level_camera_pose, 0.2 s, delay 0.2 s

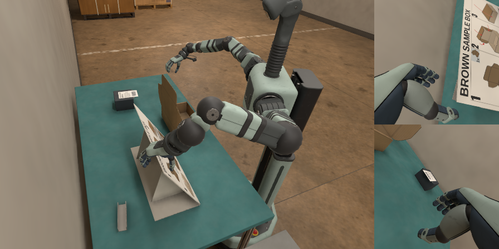R -66 726 1482, -29 94 -19, -76 -35 -54, 50, tips 12 8 105, 18 71 106, 3 71 106, -11 71 102. L -58 551 485, 0 100 1, 93 0 -36, 67, tips 13 0 104, 18 -79 106, 3 -79 105, -10 -79 102. Base. Camera 854, 3 63 78, 100 -5 0
R483682620471594481424465446050t500500500i500500500m500500500r500500500 L486638371500600501593500464067t500500500i500500500m500500500r500500500 B500500500

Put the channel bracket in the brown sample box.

R483682620471594481423465446051r500501500 L492652354500600500591500458067
